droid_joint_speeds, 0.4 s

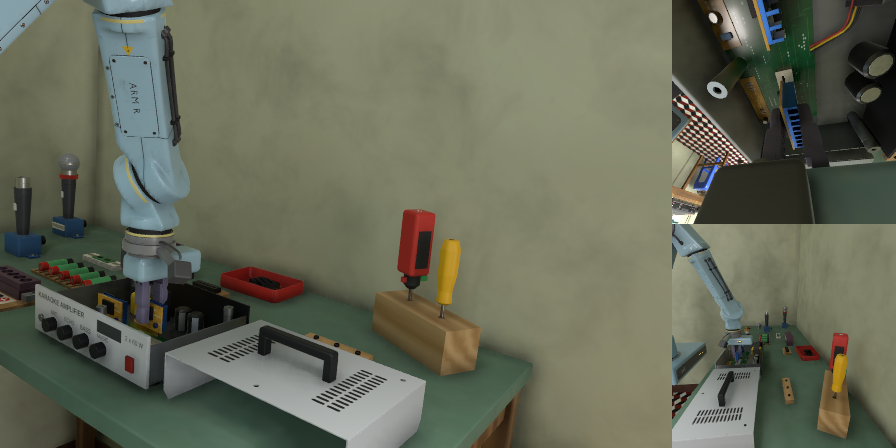R joints 34 32 32 133 -48 30 -65, 421 -49 67, -1 0 -100, 100 -1 -1, 15. Torso joints 480. Base. Camera -45 -663 352, 82 55 -18, 57 -82 10

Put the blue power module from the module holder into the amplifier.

[-0.07, 0.09, -0.09, 0.01, -0.14, -0.10, 0.17, 1.00, 0.001, 0.000, 0.000, 0.000]
